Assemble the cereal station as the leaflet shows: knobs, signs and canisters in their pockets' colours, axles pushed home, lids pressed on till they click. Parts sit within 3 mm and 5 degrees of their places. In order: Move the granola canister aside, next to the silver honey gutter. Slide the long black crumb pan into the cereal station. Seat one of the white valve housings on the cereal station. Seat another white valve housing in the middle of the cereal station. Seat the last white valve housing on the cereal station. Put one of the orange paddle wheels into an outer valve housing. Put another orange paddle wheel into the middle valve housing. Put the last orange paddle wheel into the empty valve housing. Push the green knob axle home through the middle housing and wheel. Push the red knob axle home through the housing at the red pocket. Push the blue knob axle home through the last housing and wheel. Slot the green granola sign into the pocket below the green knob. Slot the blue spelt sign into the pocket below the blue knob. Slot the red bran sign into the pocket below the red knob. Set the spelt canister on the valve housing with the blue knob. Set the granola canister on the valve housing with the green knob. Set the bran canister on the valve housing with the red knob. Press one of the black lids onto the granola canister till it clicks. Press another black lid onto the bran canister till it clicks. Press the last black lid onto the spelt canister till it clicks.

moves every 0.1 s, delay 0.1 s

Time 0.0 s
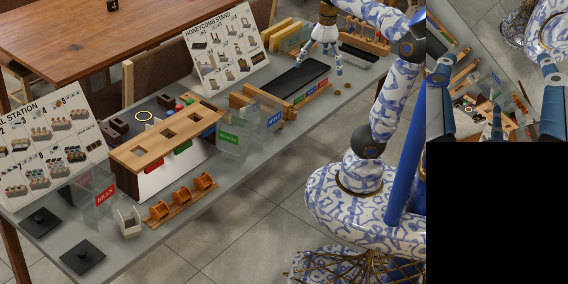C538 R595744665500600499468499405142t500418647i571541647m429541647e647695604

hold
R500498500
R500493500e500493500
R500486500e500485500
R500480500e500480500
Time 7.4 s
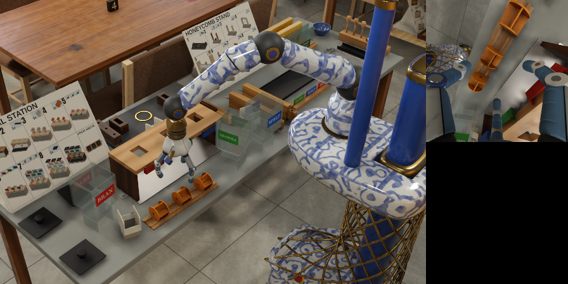C538 R475809591501600500429501570100t500442647i550529647m450529647e542704611

R497512499
hold
hold
hold
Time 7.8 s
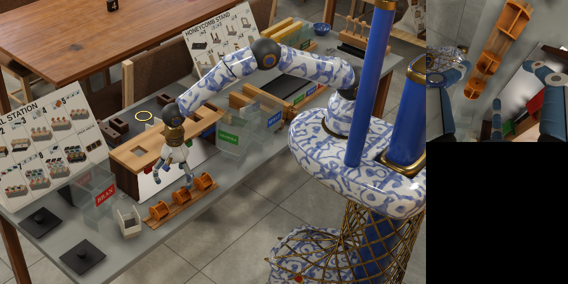C538 R474812591500600500429500570100t500442647i550529647m450529647e541706611

R500500501
hold
R500500501
R500500502
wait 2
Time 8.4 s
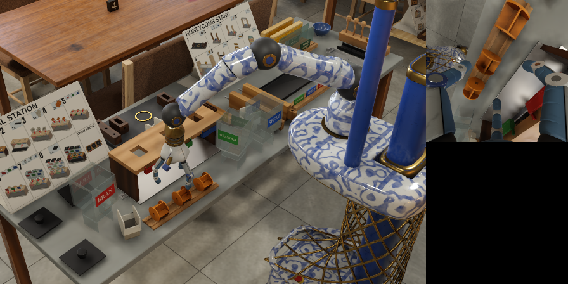C538 R474812592500600500429500570100t500442647i550529647m450529647e541706611

hold
R502510499500501500500
R505521499
R505530499
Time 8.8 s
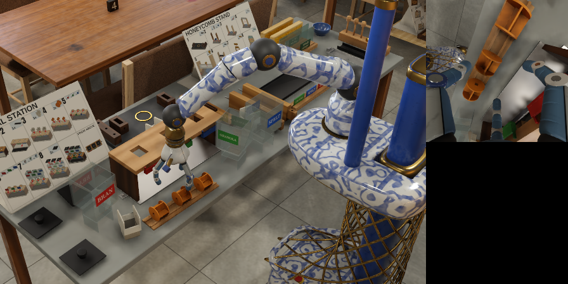C538 R475816591500600500429500571100t500442647i550529647m450529647e540708611

R503535500
R501535500
R501533500
R500526500
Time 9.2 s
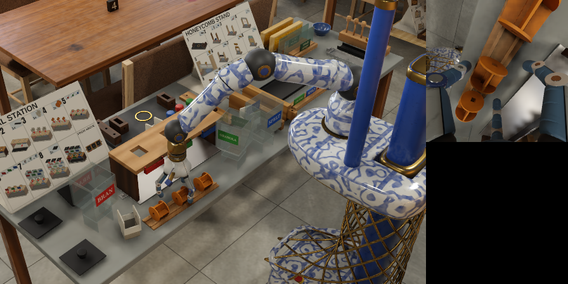C538 R476831591501600500430500571100t500442647i550529647m450529647e537717610

R500518500
R502510498
R505503495
R508502493
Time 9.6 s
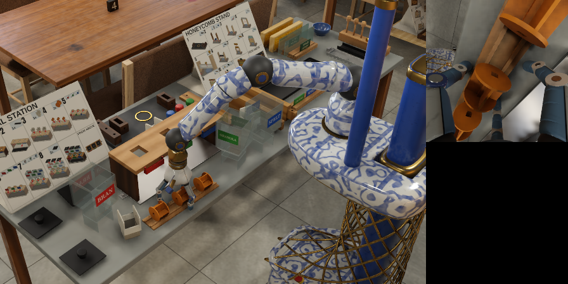C538 R477835591500600500430500571100t500444647i550529647m449530647e536720609

R509502491t500498500m500499500
R510502490
R510502489
R510502490t500497500i499499500
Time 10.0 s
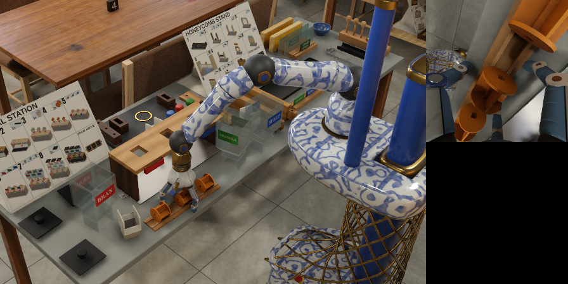C538 R480835587500600500430500571101t500443647i551530647m449530647e538718607

R509502491i499498500m501498500
R508502492t500500499
R506501494t500501500i499497500m502497500
R503495497t500501500
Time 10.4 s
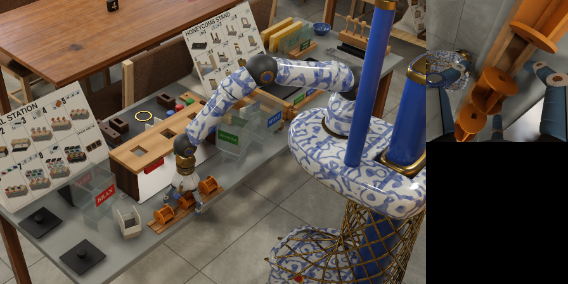C538 R483835584499600501430499571102t500442646i551531646m449530646e539716604

R500487500i499496500m502497500
R499476502i499498500m500499500
R500469501i500501500m500501500
R501467500500501500500
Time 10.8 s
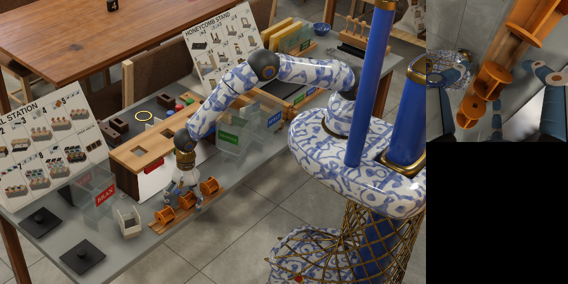C538 R483826584500600500430500571099t500442647i550528646m450528646e541710605

R501467500
R501471500
R500477500m499500500
R500487500
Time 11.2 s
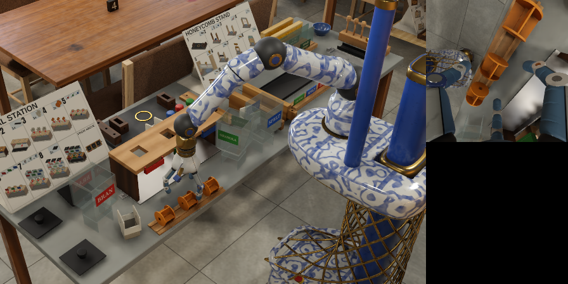C538 R483814584499600500430499572100t500442647i550529647m450529646e545702606

hold
hold
R500500500
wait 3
R500499500
hold
hold
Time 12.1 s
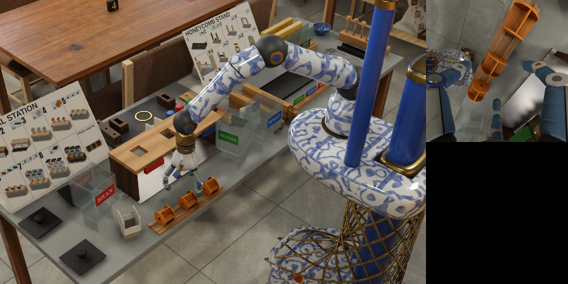C538 R483813584500600500430500572100t500442647i550529647m450529646e545701607

hold
R506493502
R514486505
R526482509
R535481512
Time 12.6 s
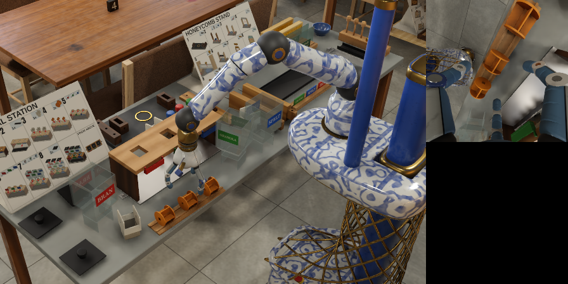C538 R487809586499600500430499572100t500442647i550529647m450529646e549694608

R543481514
R545482514
R541485512
R534488510
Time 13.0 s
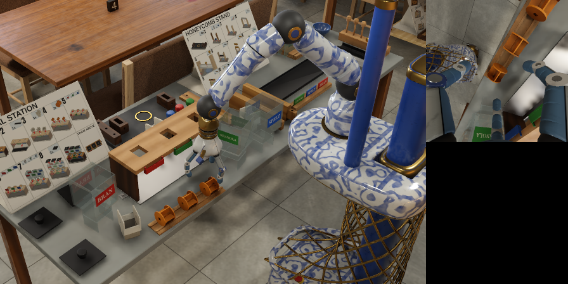C538 R504802592499600500430499572100t500442647i550529647m450529646e561680612

R527491507
R519494505
R510497503
R503499501
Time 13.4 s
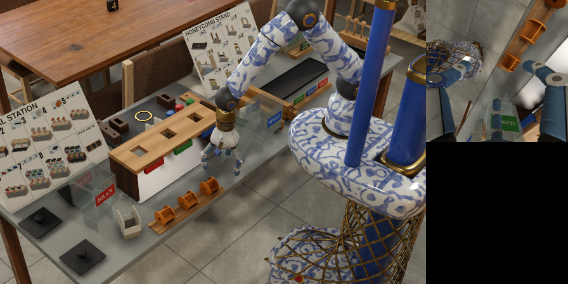C538 R514798595499600500430499572100t500442647i550529647m450529646e566674614

hold
hold
B500501499
B501504499
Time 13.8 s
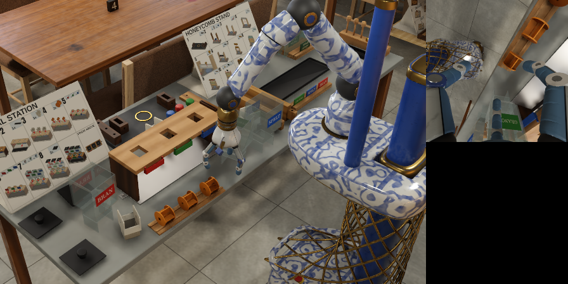C538 R515798595500600500430500572100t500442647i550529647m450529646e566675613

B501508500
B501512500
B501516500
B502520500
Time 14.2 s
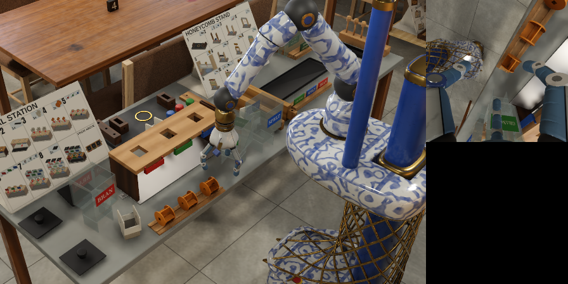C538 R512798592500600500430500572100t500442647i550529647m450529646e563675610

B503524500
B503529500
B503532500
B503535499
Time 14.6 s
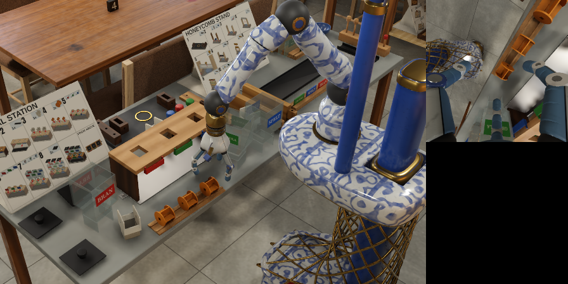C538 R503798585500600500430500572100t500442647i550529647m450529646e554675602

B503538499
B504542500
B504544500
B505547500
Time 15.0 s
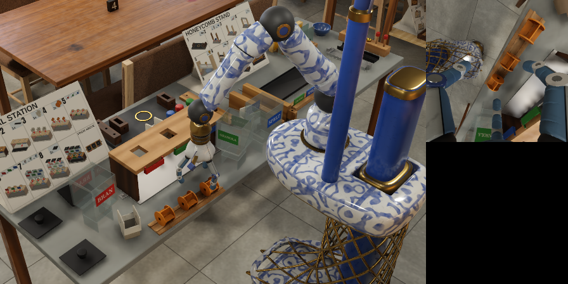C538 R491798574500600500430500572100t500442647i550529647m450529646e541675591

B505548500
B505551499
B505552499
B505553500
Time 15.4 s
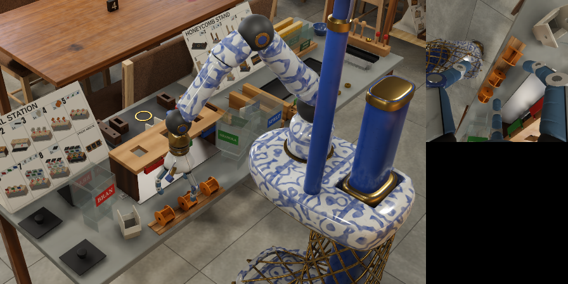C538 R475798560500600500431500572100t500442647i550529647m450529646e525675577

B505553500
B505553499
B505553499
B505554500
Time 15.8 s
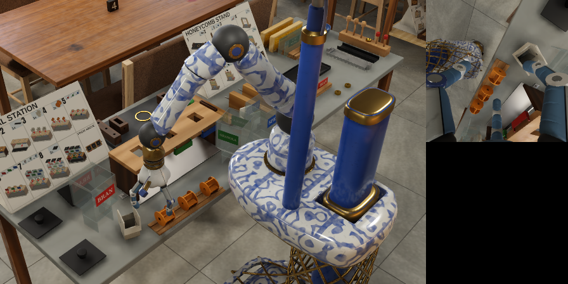C538 R458798546500600500431500572100t500442647i550529647m450529646e508675562

B505553500
B505552500
B505551499
B505548499
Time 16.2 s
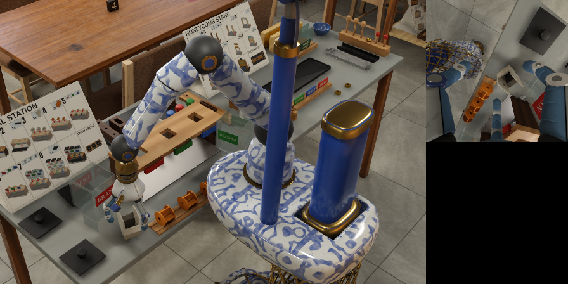C538 R441798531500600500431500572100t500442647i550529647m450529646e491675547

B504546500
B504544500
B504541500
B504538500
